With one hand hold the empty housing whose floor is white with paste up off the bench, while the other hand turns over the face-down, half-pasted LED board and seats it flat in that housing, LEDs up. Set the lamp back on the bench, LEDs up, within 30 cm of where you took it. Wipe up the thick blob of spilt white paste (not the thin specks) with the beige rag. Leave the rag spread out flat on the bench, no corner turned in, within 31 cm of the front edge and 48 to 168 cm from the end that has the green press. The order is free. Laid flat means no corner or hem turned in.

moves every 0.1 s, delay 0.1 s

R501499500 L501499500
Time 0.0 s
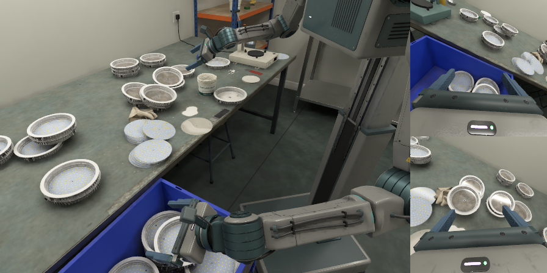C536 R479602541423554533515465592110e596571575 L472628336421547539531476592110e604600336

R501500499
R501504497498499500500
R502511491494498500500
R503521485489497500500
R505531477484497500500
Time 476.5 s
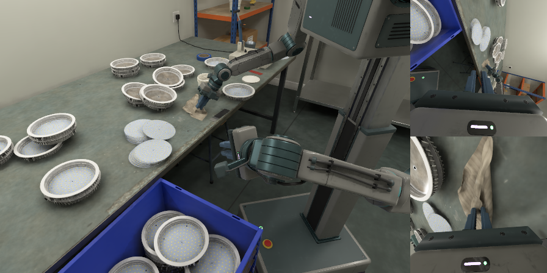C536 R488661531446584489578554531010e602587557 L511603378461551577480414547013e618602339

hold
R501499500500500500497
R501498500
R502496500501499500500
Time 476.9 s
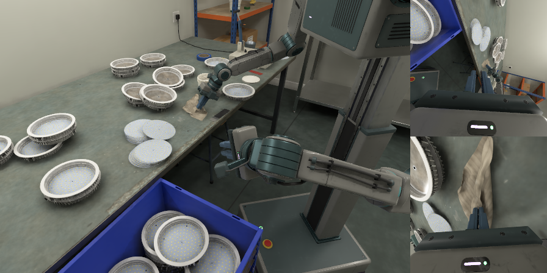C536 R488661531446584489578554531001e602587557 L511603378461551577480414547013e618602339

R504493500501498499500
R507490502501496498500
R509487503501495497506
R510487503502495497500
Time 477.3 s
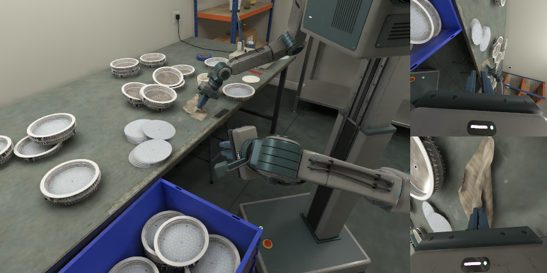C536 R489659531447584489578553533001e602586558 L511603378461551577480414547013e618602339

R508489502501496497500
hold
hold
hold
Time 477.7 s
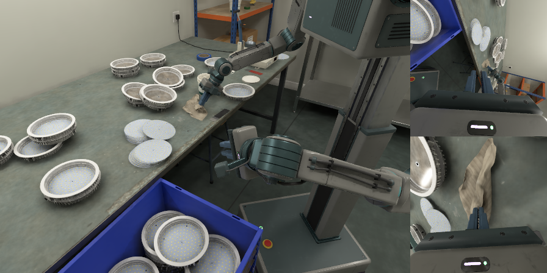C536 R492656532451586487578550537001e602582563 L511603378461551577480414547013e618602339

R501498500
hold
hold
hold
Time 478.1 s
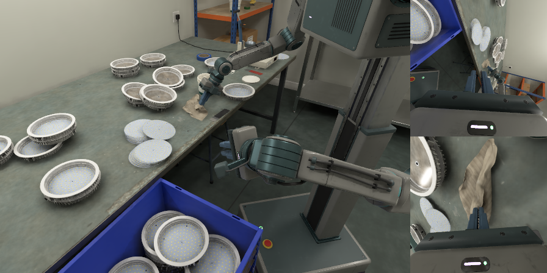C536 R492656532451586487578550537001e602582563 L511603378461551577480414547013e618602339

hold
R503496501501498500500
R507493502502497499500
R513488504503494498500
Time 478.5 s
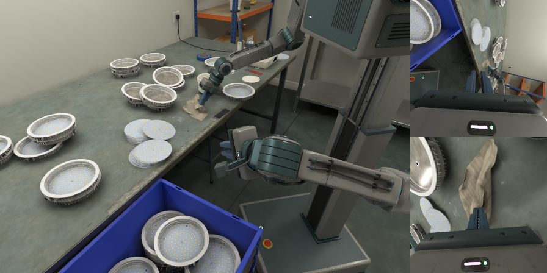C536 R492656532451586487578550538001e602582563 L511603378461551577480414547013e618602339

R518485507504491498500
R522485510505489498500
R526488512505487498500
R528493513505485498500
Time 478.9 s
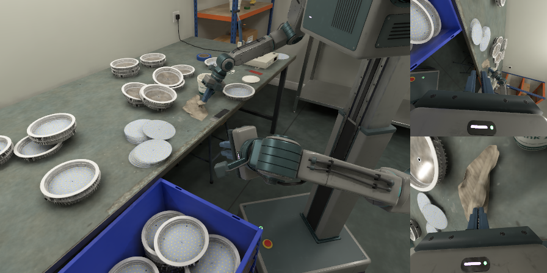C536 R496652534454588487575547546001e603575570 L511603378461551577480414547013e618602339

R530498515505484498500
R529503515504484498500
R527506515504485498500
R524509514503487498500
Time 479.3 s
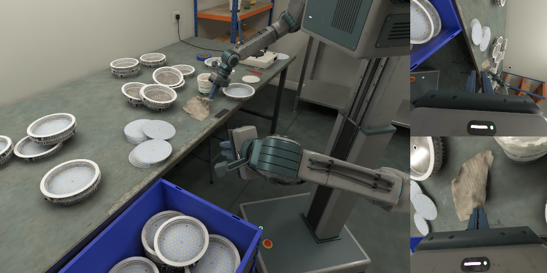C536 R505651539458589484568542560001e605564578 L511603378461551577480414547013e618602339

R521511513502489498500
R519512512502490498500
R517511511502491499500
R514509509502493499500
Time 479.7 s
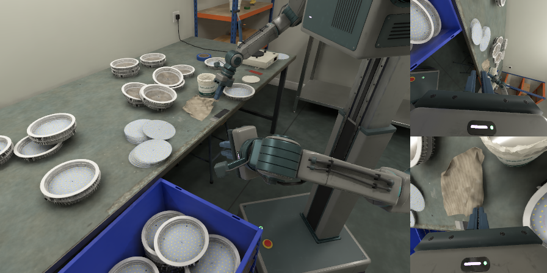C536 R512654544462591481560539570001e606559582 L511603378461551577480414547013e618602339

R511507506501495499500
hold
hold
hold
